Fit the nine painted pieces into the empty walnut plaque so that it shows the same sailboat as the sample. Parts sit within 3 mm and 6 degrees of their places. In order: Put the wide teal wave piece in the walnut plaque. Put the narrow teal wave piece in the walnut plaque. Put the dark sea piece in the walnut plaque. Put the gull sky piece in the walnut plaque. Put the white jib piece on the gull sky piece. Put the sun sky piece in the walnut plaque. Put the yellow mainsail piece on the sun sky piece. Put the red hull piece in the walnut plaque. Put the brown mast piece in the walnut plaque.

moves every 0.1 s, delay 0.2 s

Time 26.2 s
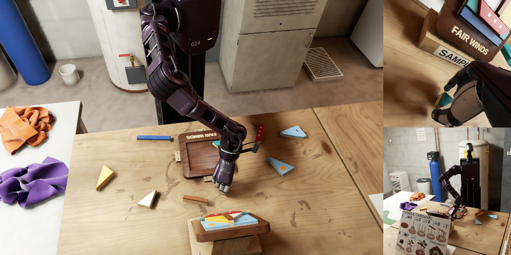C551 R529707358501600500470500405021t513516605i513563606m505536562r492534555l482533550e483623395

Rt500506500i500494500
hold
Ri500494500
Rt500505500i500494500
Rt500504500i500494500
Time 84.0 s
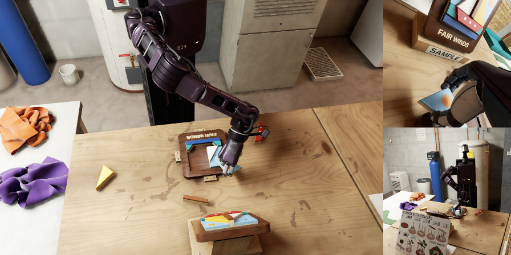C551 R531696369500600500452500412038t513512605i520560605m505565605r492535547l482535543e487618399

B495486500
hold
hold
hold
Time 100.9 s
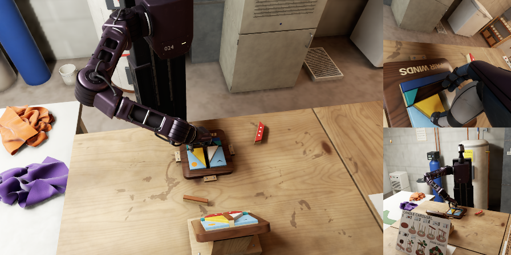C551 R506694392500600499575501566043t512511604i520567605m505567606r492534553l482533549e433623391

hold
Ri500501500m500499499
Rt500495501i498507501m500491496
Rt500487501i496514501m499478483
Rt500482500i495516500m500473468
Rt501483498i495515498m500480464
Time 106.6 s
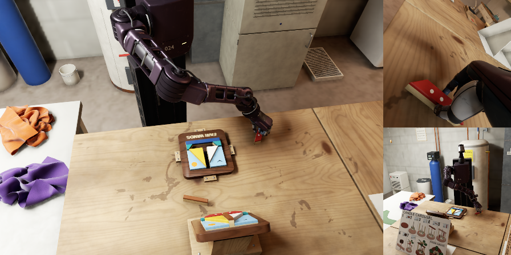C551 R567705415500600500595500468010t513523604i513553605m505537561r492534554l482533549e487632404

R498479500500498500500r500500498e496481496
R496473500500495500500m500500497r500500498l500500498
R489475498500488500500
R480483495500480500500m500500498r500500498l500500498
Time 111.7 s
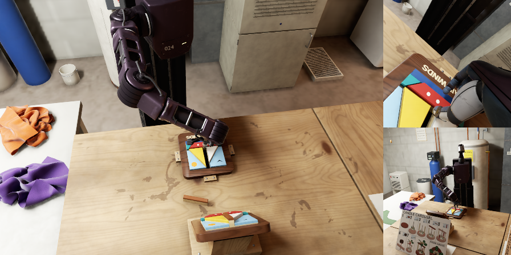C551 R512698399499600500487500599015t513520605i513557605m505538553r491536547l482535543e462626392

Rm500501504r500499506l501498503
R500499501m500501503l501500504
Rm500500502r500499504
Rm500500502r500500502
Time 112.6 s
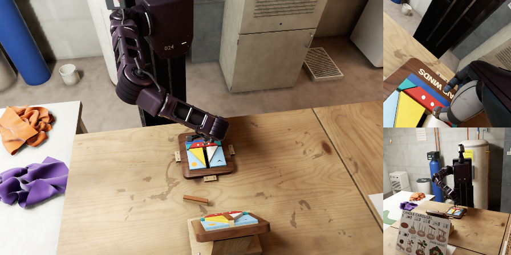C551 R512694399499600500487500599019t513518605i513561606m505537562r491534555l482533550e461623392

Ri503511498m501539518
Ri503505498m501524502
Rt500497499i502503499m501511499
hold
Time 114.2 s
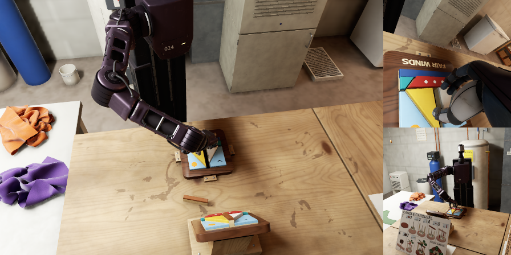C551 R510694387499600501562500579030t513518604i520561605m505561605r491534555l482533550e444623390

R497499481499539500500t500506499i500498500m500497500r500500499l500500499
R497500481499539499500t500499501i500501501m500500501r500500501l500500501
R497499481499539499500t500497501i500501501m500501501l500500501e491484502
R498500481500538500500t500496501i500502500e500478502
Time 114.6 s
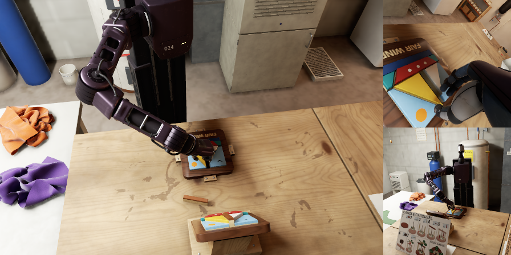C551 R508694378499600501594501534021t513523604i520557605m505557605r492534555l482533549e434621391

R499500484500535500500i500501500e513469502
R499499487500527500500e522468502
R499498490500521500500e519477502
R499499492500519500500e505493501
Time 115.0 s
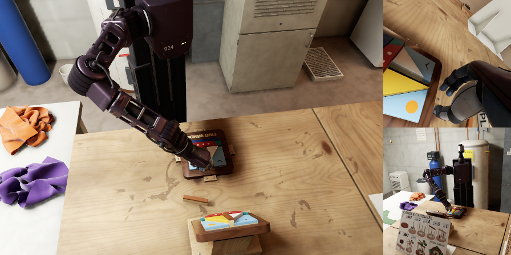C551 R507695370500600501598500482024t513521604i520558605m505558606r492534555l482533550e434612392

R499500491500522500500e488517498
R498499485500530500500e477536497
R496498480499537500500e481537498
R496498479499539500500
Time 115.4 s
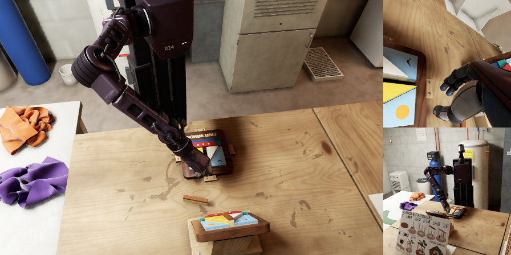C551 R507695366500600501589501454025t513521604i520558605m505558606r492534555l482533550e436609392

R498499480499540500500
R499500480499540501500
R498500481499539501500
R497500482500538501500e527504498
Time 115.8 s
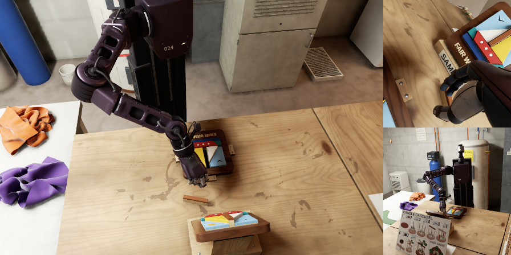C551 R505694358500600501553500415025t513521604i520558605m505558606r492534555l482533550e433620391

R498500483500535500500e527502499
R499500486500529500500e527500500
R499502490500522501500e521502500
R499504495500513501500e514503500
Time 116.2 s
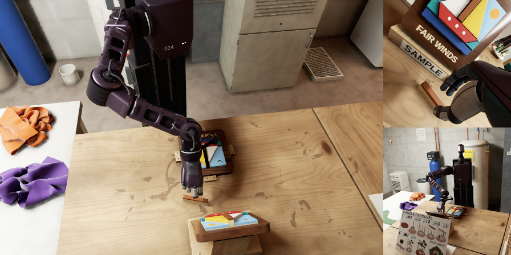C551 R504694349500600501502501400025t513521604i520558605m505558606r492534555l482533550e443622390

R500506499
R500503501499502500500
hold
hold
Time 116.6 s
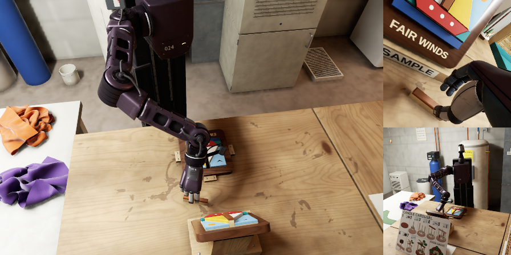C551 R503696346500600501481501402025t513521604i520558605m505558606r492534555l482533550e449623390

hold
R501504501500499501500
R500509501
R500514501
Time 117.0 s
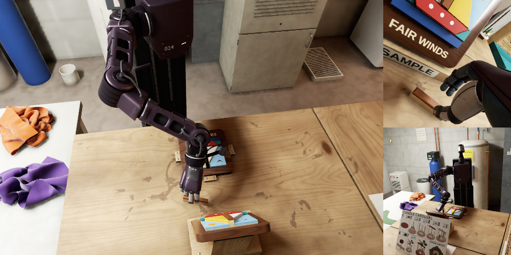C551 R503697346500600500480500402025t513521604i520558605m505558606r492534555l482533550e450624390

R500515501
R501513501
R501510501
R500505501
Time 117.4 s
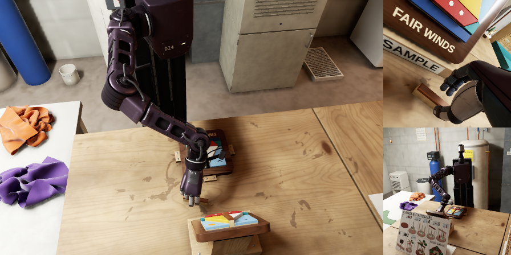C551 R503702346499600500481500402025t513521604i520558605m505558606r492534555l482533550e451627391

hold
hold
hold
Rt500505500i500495500m500494500
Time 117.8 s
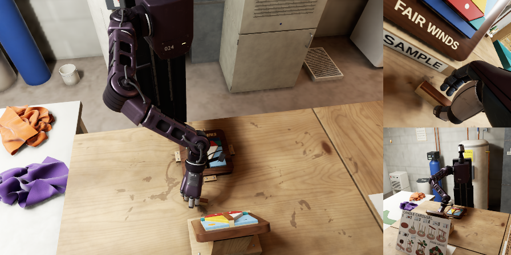C551 R503704346499600500481500402025t513521604i520558605m505558606r492534555l482533550e451629391

hold
Rt500505500i500494500m500494500
Rt500504500i500494500m500494500
Rt500504500i500494500m500494500
Rt500504500i500494500m500494500
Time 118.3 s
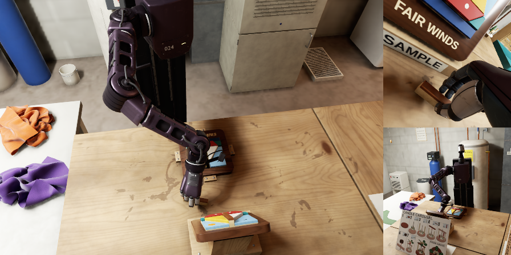C551 R503704346499600500481500402014t513526604i520553606m505552606r492534555l482533550e451629391

Rt500501500i500496500m500498499
R501500502t500507498i499497499m500496498l500500499
Rt501514495i499495497m500494496r500500498l501500498
Rt502519493i498493496m500492496
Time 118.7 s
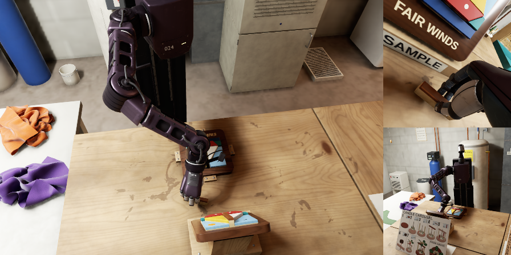C551 R503704346499600500481500402010t513526605i520548606m505548606r492534555l482533550e451629391

R500496501t502517494r500500497l501500498
R500490501t501517494i498491497m499491496l501500498
R501481502500498500500r500500498
R501472504500496500500r500500498l500500498e491480498
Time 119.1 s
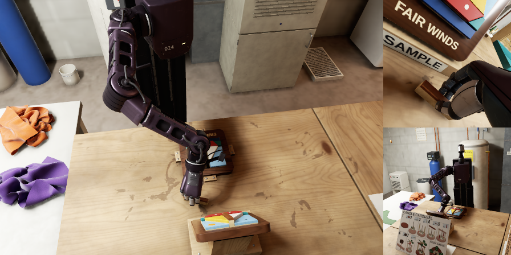C551 R503704346499600500481500402007t513528604i519549605m506548605r492534553l483533548e451629391

R502470508500490500500
R504478515500481500500r500500498l500500498
R506488521500472500500
R507495526500465500500r500500498l500501498
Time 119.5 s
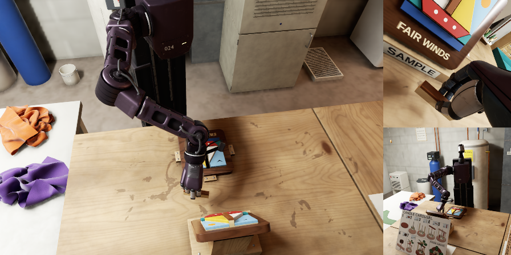C551 R504694348499600500491500400007t513528604i519548605m505548606r492534551l482533546e448622390

R508498530500461500500e474492502
R508499531500459500500e479493502
R508499531501459500500r500501499l500501499e480492503
R508500531501458500500e486494502
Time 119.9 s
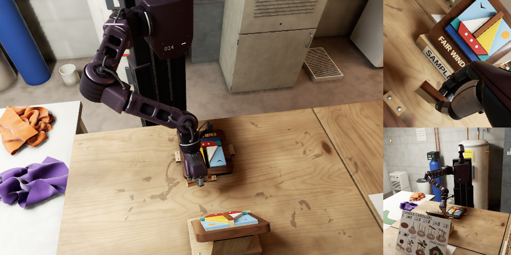C551 R507692360499600499546500411007t513528604i519548605m505548606r492534549l482534544e436618391

R508500531501458500500e488497502
R508499531500458499500e491501501
R508500531500459499500r500501499l500501500e494503501
R508499529500460499500e500502500
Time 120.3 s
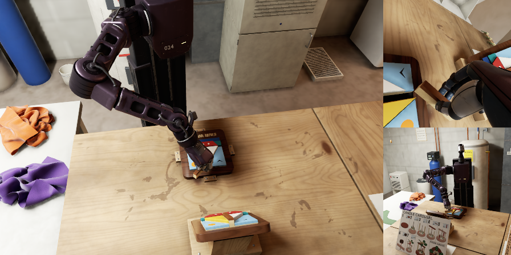C551 R510692371499600500584501446007t513528604i519548605m505548606r492534548l482534543e432616391

R508500527501463500500e504506499
R508499523501468500500e502510499
R506501518501477500500e502513499
R503504511500487499500e502512499
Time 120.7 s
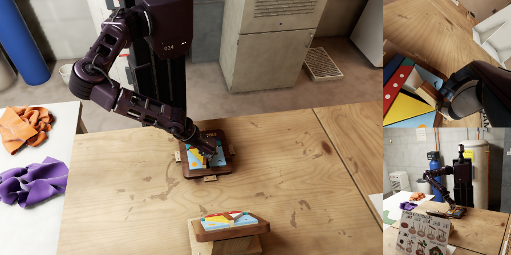C551 R513692382499600499600501497007t513528604i519548605m505548606r492535547l482535543e431617392

R501505505500494500500e500507500
R500503502500498500500
hold
hold
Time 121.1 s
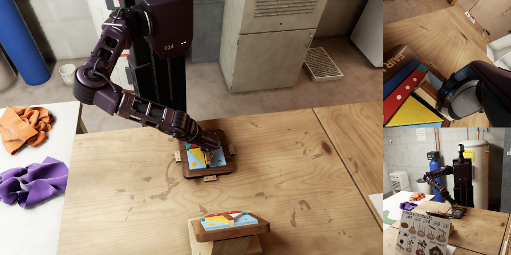C551 R514693385500600500599500515007t513528604i519548605m505548606r492535547l482535543e432621391

hold
hold
R501501501500498500500
R501502501500497500500
R501504501
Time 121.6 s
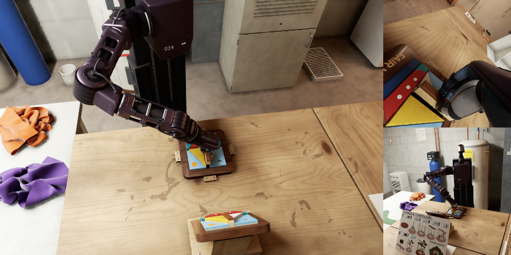C551 R514693385500600500599500515007t513528604i519548605m505548606r492535547l482535543e432622391

R501505501
R501505502
R501505503
R500505503
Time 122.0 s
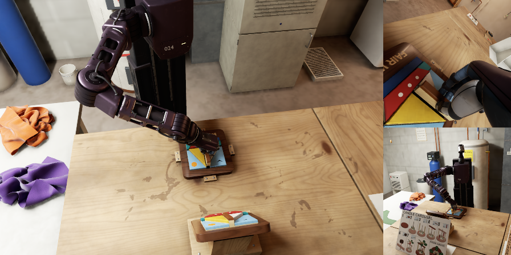C551 R514695385500600500599500517007t513528604i519548605m505548606r492535547l482535543e433624391

R500506503
R500506502
R500505501
R501505501
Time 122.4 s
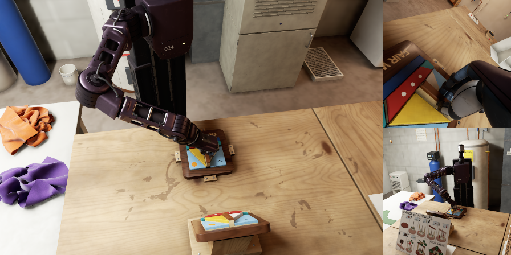C551 R514698386500600500599500517007t513528604i519548605m505548606r492535547l482535543e433625391

R501505501
R500504502
hold
R500500501
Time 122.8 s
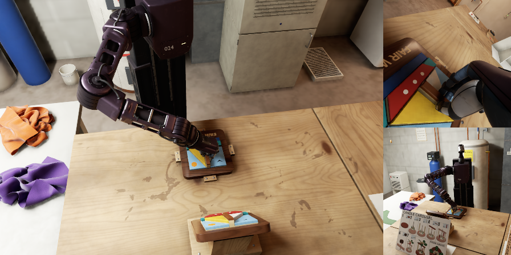C551 R514700386500600500599500517007t513528604i519548605m505548606r492535547l482535543e434626391

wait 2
Rt501511496i500494498m500495497r500501500
R501499501t500503500i500499500m500499500r500501500
R501498501t500498500i500502500m500502500r500499500
R501497501t500497500i500504500m500503500r500499500
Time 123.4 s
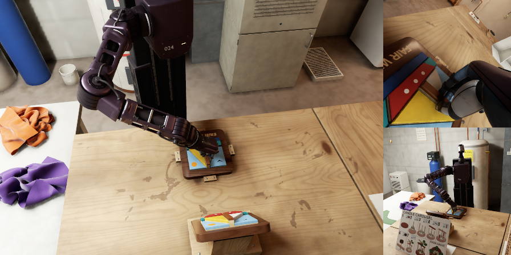C551 R514700386500600500599500517007t513528604i520548605m505548605r492535547l482535543e434627391

R500494501t500497500i500504500m500504500
R500488503i499503500m500503500
R499477508t500499500i500502500m500503500r500500502l500498502
R499467514t500501500r500499503l500499502e492475502
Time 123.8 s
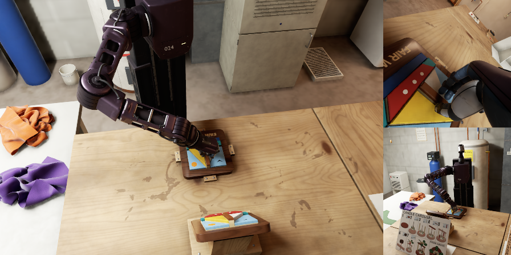C551 R514699386500600500599500517014t513525605i520552606m506551606r492535547l482535543e433626391

R497463522r499501504l500498505e490469503
R496464528r500499505l500500503
R497472523
R498483515r500499503l501500501
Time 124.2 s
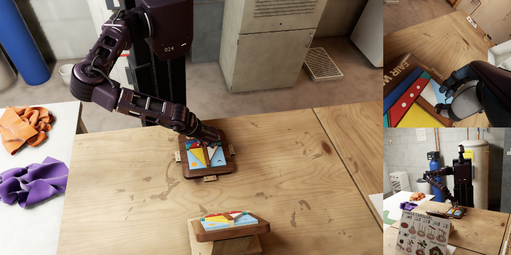C551 R513688391500600500599500517016t513525605i520554606m506554606r492535550l482534545e430617392

R499491507r500500502l501499503
hold
R501500501l500500501
Rl500500501
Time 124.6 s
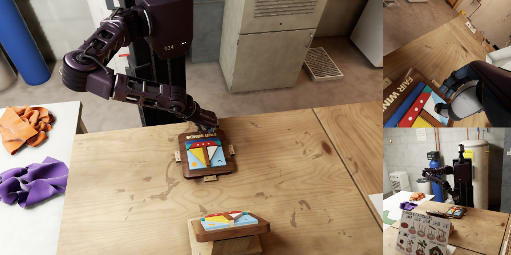C551 R512679397500600500599500517016t513525605i520554606m506554606r492534555l482533549e428611393

hold
hold
hold
hold
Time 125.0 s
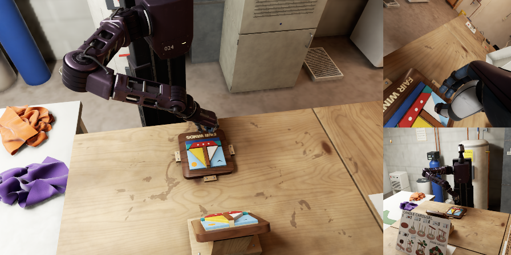C551 R512679397500600500599500517016t513525605i520554606m506554606r492534555l482533550e428611393

hold
hold
hold
hold
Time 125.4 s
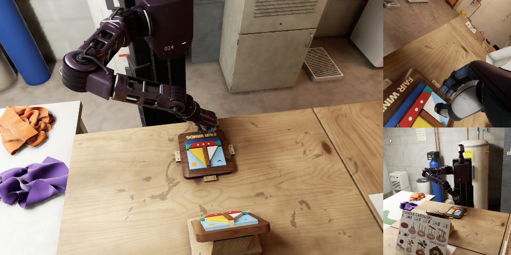C551 R512679397500600500599500517016t513525605i520554606m506554606r492534555l482533550e428611393

hold
hold
hold
hold
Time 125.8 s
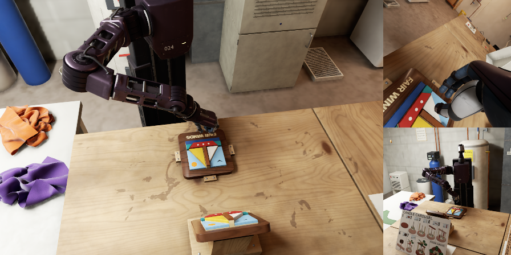C551 R512679397500600500599500517016t513525605i520554606m506554606r492534555l482533550e428611393

done
